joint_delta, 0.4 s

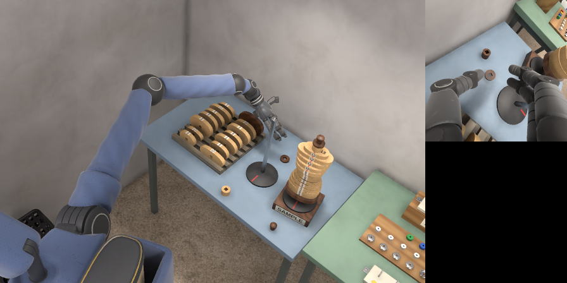R joints -21 102 -126 59 16 48 -18, -417 -1134 151, -71 12 -70, -17 93 34, 49, tips 0 -37 176, 15 35 178, -15 35 178. Torso joints 530. Base. Camera -445 397 1645, 15 -67 -73, -96 -29 7

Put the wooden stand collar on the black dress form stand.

R511436405524542267488501t500501500i500500500m500500500 B500500500
